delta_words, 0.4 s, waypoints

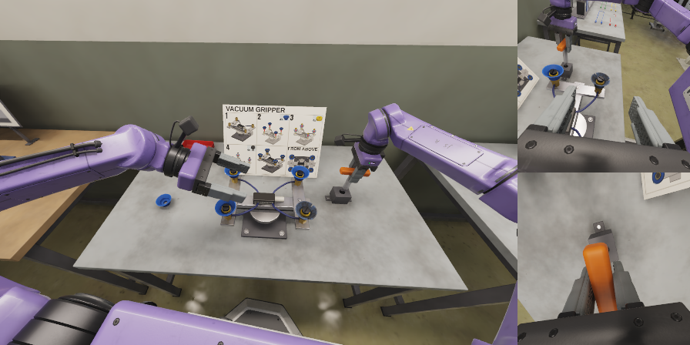R 328 452 398, 0 100 0, 14 0 99, 28. L -38 299 246, 91 40 -5, -5 0 -100, 74. Base. Head 9 48. Camera 600, 0 74 67, 100 0 0

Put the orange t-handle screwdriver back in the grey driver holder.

R left 1 down 26 away 1 close 28 L right 0 B500500500
